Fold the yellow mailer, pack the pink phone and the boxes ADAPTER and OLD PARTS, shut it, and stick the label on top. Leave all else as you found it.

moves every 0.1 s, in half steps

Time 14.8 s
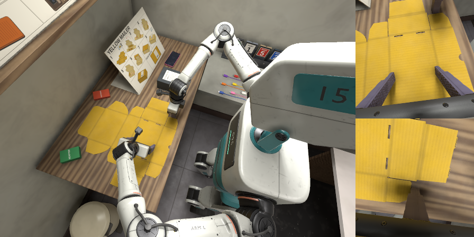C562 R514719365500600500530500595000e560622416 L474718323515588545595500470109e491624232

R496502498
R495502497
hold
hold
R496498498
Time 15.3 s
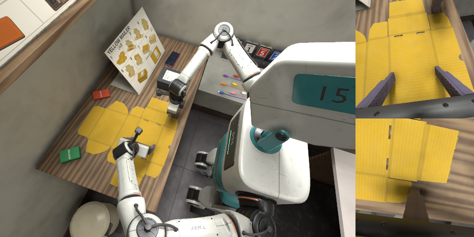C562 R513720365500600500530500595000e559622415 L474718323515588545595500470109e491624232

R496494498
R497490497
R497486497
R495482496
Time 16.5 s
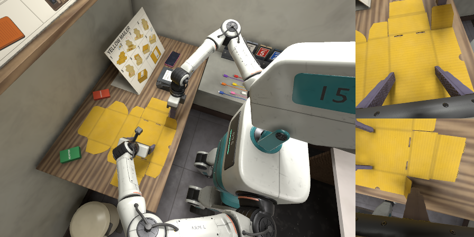C562 R511705356494598481530520593000e567621419 L474718323514588545595500470109e491624232

R482494452476500509500
R482504454477500507500
R482512454477500507500
R483522455479500508500
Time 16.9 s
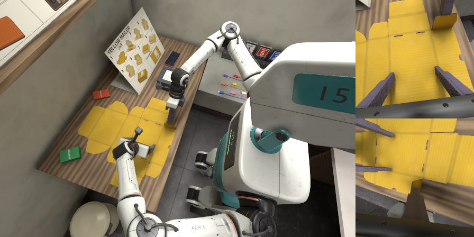C562 R507705346489593464528538588000e567624421 L474718323515588545595500470109e491624232

R484530459479500508500
R486540467483500503500
R489544475490500502500
R495536487495500502500
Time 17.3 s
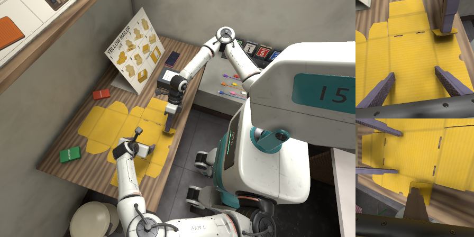C562 R505712338485587453526549583000e565631421 L474718323515588545595500470109e491624232

R499530497
R499522502
R498512504
R499486517
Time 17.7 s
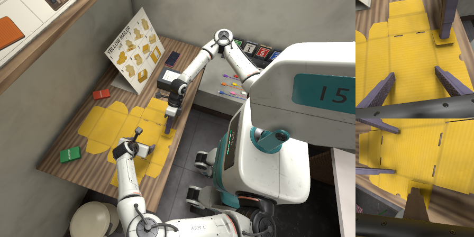C562 R505716338485586452526550582000e564633421 L474718323515588545595500470109e491624232

R499458535503500499500e528478511
R488436559511500496500
R473432578519500493500
R452450590527500490500
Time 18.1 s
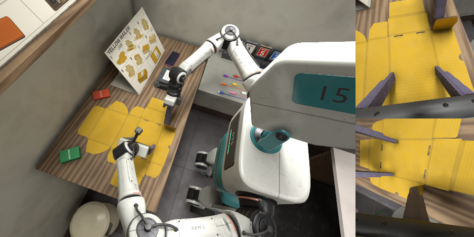C562 R502704350486590459527543586000e569627422 L474718323515588545595500470109e491624232

R433476592532500488500
R419500590535500487500
R411516587536500488500e419482442
R409528583536500488500e413490431
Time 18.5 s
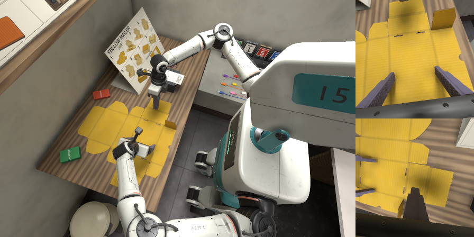C562 R486702369495598482530519593000e556622413 L474718323514588545595500470109e491624232

R409538577534500489500
R418564559523500493500
R432586537513500500500
R458576518506500501500
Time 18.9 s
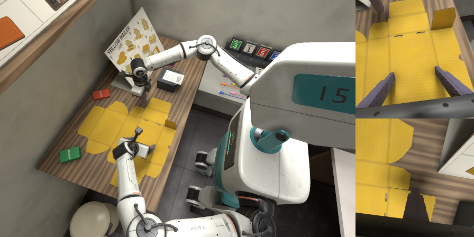C562 R469714382500600499531501595000e540629399 L474718323515588545595500470109e491624232

R483550503
R491522491
R492506485
R492500488
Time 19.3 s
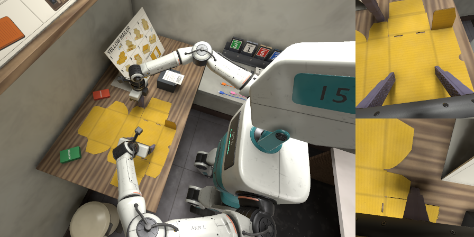C562 R467720381500600500531500595000e537633397 L474718323515588545595500470109e491624232

R495502496
hold
hold
R496498498
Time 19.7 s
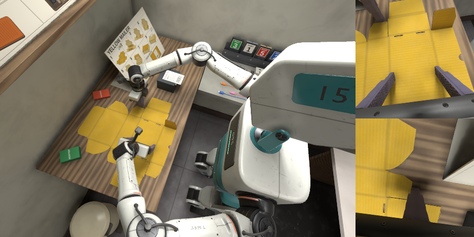C562 R467720380500600500531500595000e537633396 L474718323515588545595500470109e491624232

R497494497
R497490497
R497488497
R496484494
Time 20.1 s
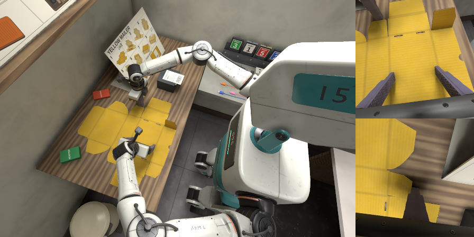C562 R467717380500600500531500595000e537631396 L474718323514588545595500470109e491624232

R496482494
R494476489495500502500
R494472484487500505500
R490470478481500507500
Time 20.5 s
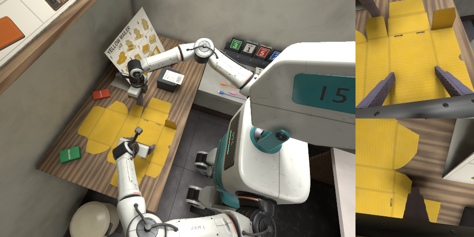C562 R466711378498600494531506595000e538629398 L474718323514588545595500470109e491624232

R488472473480500506500
R487474465477500507500
R485480460477500507500
R483488455477500507500
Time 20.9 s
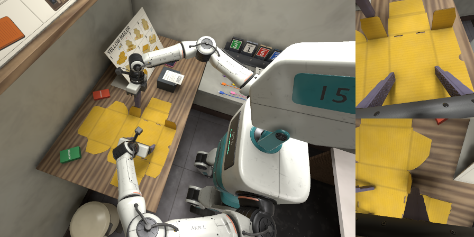C562 R463705370492597479530523593000e541629401 L474718323514588545595500470109e491624232

R482494452477500507500
R483504455478500505500
R483512455478500505500
R483522457477500507500
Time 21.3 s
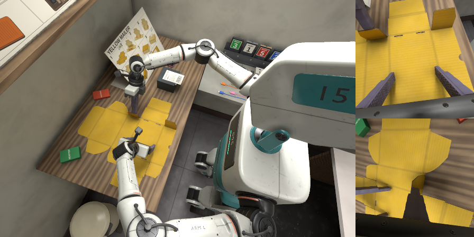C562 R460705361488593464528537588000e541633401 L474718323515588545595500470109e491624232

R485530460479500508500
R488540468484500506500
R491546476490500502500
R492540488
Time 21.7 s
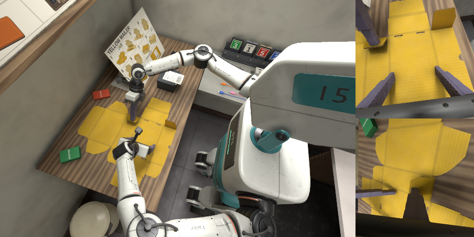C562 R458713353485587453526550583000e540641402 L474718323515588545595500470109e491624232

R496532498 L500518500
R498522504 L500504500
R499516502 L499486497497500501460
R502496505 L492464485498494499460
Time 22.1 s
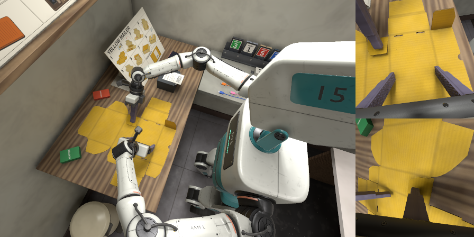C562 R458716353485587453527550582000e540643401 L474716323514589544595499470108e491623232

R509472509501496503500 L481450469496486498460
R517454510505476513500e518470519 L470454460489466495500e513466471
R525446507509452524500 L464464459485448491460e512470479
R534448498510438531500 L456476457481440489460e510478489
